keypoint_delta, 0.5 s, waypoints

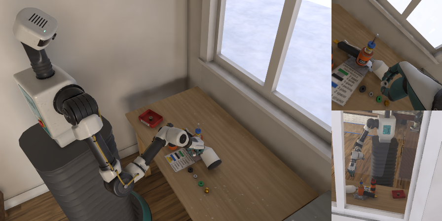R 90 1033 831, 0 100 0, 87 0 49, 13, tips 15 32 124, 24 59 125, 6 59 125, -10 42 56, -22 42 51. Base. Camera 1213, -3 66 75, 100 5 0

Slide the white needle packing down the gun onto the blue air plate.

R532406639510500505489500494t502517495i499491497m500492497r500500500l501499501 B500500500
